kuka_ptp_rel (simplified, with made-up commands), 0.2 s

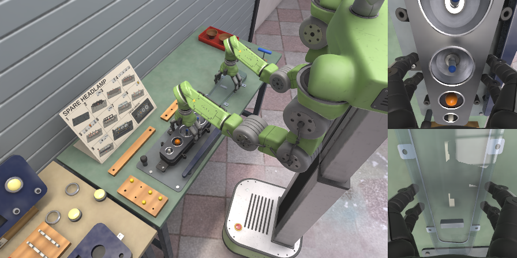R joints 29 -19 54 63 139 120 -56, 409 -384 26, -1 0 -100, -97 25 1, 103, tips 18 -60 147, 18 59 147, -18 57 147, -18 -58 147. L joints -22 -6 65 36 39 -116 46, 499 24 65, -1 -1 -100, -97 26 0, 105, tips 19 60 147, 18 -61 147, -18 -59 147, -18 59 146. Torso joints 813. Base. Camera 215 751 1094, 20 -58 -79, -94 -33 0

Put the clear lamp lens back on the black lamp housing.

R: GRIP(84.8)
R: SET_thumb({thumb_x 0.0, thumb_y 29.2, thumb_z -3.8})
R: SET_index({index_x 0.0, index_y -41.1, index_z -10.8})
R: SET_middle({middle_x 0.0, middle_y -39.7, middle_z -12.0})
R: SET_ring({ring_x 0.0, ring_y 40.5, ring_z -10.9})
L: PTP_REL {A1 0.00, A2 -0.05, A3 0.04, A4 0.02, A5 0.00, A6 0.00, A7 0.01}
L: GRIP(102.3)
L: SET_index({index_x 0.0, index_y 2.2, index_z 0.0})
